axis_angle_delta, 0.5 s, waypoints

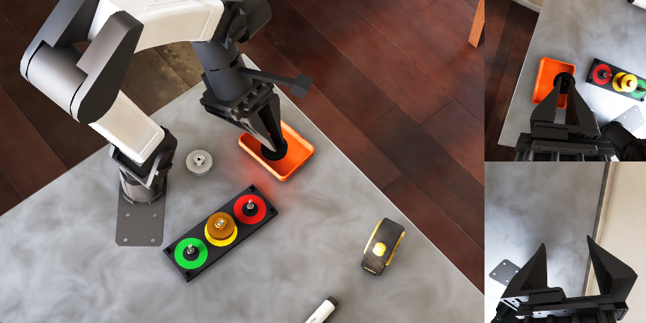R 239 -257 969, 41 11 -91, 81 -51 30, 75. L 257 348 906, 35 -34 -87, -65 -76 4, 15. Camera 219 -225 1932, -1 46 -89, 100 2 0

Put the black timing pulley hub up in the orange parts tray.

left position: 0.4 0.8 -0.3; rotation: 0.32 -0.25 0.91 3.8; gripper: 0.5
